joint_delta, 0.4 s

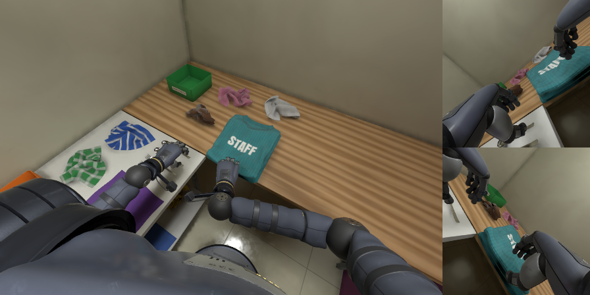R joints 40 5 -96 98 -22 -86 81, 420 118 134, 43 -1 -90, 87 28 41, 36, tips 15 21 124, 21 72 125, 4 72 125, -12 73 122, -28 74 109. L joints -30 30 5 120 19 -27 7, 421 311 135, 43 0 -91, -89 16 -42, 35, tips 15 -22 124, 21 -72 126, 4 -72 125, -12 -72 122, -27 -75 109. Torso joints 848. Base. Head 20 54. Camera 111 24 750, 55 20 -81, 34 -94 0

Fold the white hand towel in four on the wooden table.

R501501501500501502500500t500499501i500501501m500500500r500500500l499500501 L502499499500499498500501t500500500i500500499m500500500r500500500l500500500 B582500498 E500500
